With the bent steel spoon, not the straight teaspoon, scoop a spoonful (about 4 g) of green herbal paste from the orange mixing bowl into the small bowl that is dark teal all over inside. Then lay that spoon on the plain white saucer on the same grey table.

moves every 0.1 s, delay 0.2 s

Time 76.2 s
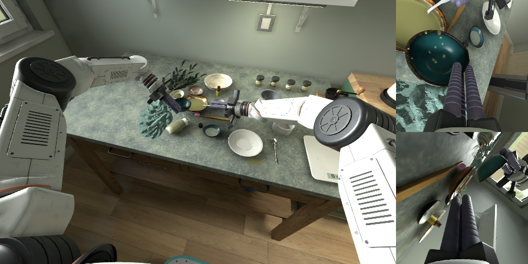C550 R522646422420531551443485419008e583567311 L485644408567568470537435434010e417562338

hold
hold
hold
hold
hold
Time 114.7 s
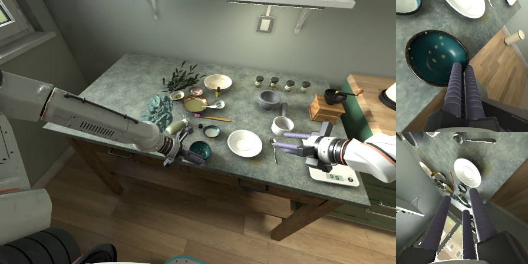C549 R576622346459565564550575457045e615501248 L510658349574567504555443438010e394549323

R500499500 L500499499
hold
hold
hold
hold
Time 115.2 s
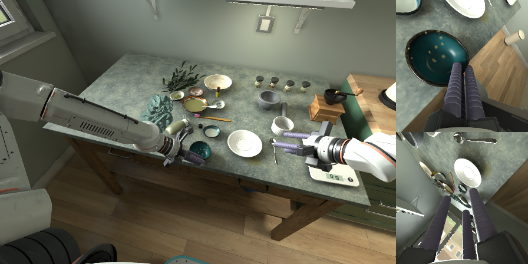C549 R576622346459565564550575457045e615501248 L510658349574567504555443438010e394549323

hold
hold
R500500499
hold
hold
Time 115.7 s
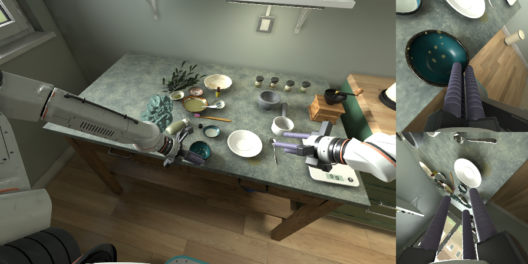C549 R576622346459565564550575457045e615501248 L510658349574567504555443438010e394549323

L500499499500500500510
L500499499500500500505
hold
hold
hold
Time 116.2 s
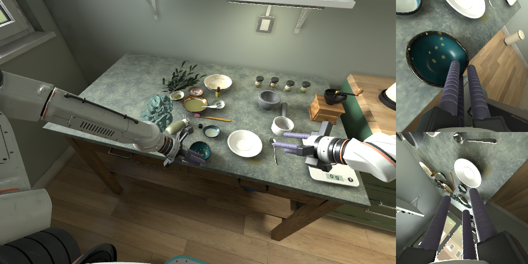C549 R576622346459565564550575457045e615501248 L510658349574567504555443438020e394549324

hold
L500499499500500500504
hold
hold
hold
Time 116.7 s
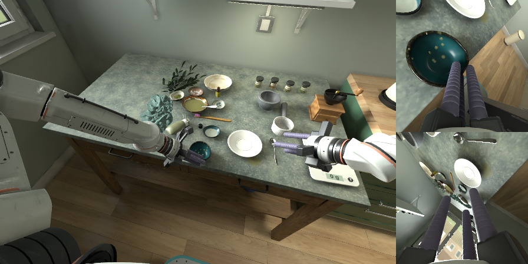C549 R576622346459565564550575457045e615501248 L510658349574567504555443438015e394549324

hold
hold
L499499499
L495495499
L491491498
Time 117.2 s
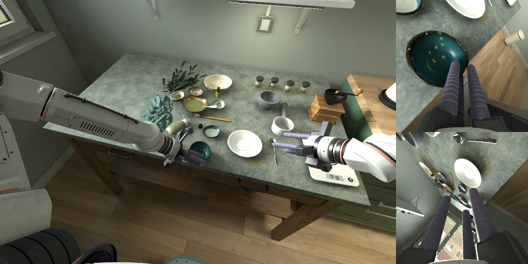C549 R576622346459565564550575457045e615501248 L510658349574567504555443438019e394549323

L487486498
L483483499501500500503
L483481502502502500500
L484480505503505501506
L486479512505508502500
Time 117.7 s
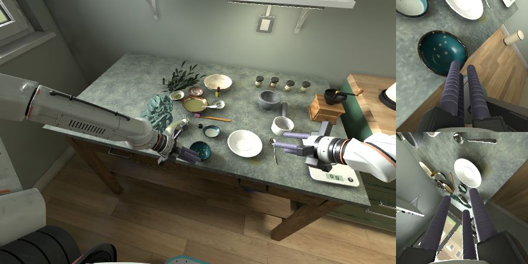C549 R576622346459564564550575457045e615501248 L505653349574567504555444438019e389545318

L490478518507511502503
L494479522508513502500e501497499
L498481523509514502500
L502486524510514502500
L505490524510514502500
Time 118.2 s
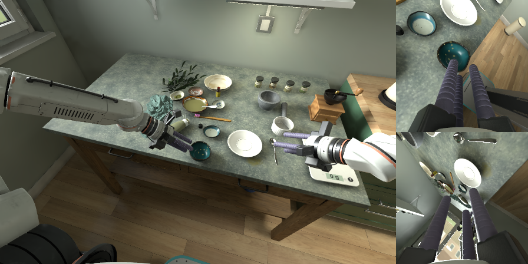C549 R576622346459565564550575457045e615501248 L498641357573568500544452424028e386540312

L508493524510514502500
L510494525510514502503
L510495525510514502500
L510495524510514502500e519506518
L509495524510514502500e519507517
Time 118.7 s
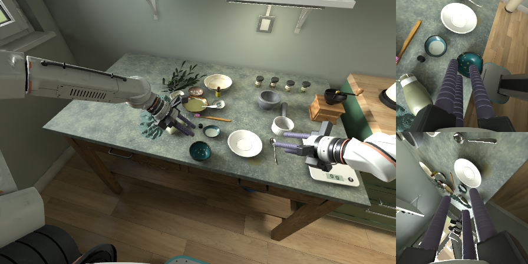C549 R576622346459565564550575457045e615501248 L501636371569572493522470407030e394540319

L509495524511514502500e521506517
L510495525511514502500e522506517
L510495525510514502503e523506516
L510495524510513502500e523507515
L510495525510513502500
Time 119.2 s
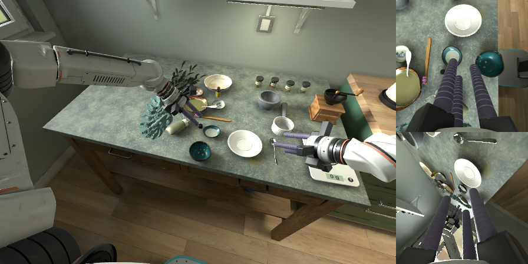C549 R576622346459565564550575457045e615501248 L506635385563577489496489401031e404543328

L509495525510514502500
L509495525511514502500
L509495525511514502500
L510495525510514503503
L510497525510514503500
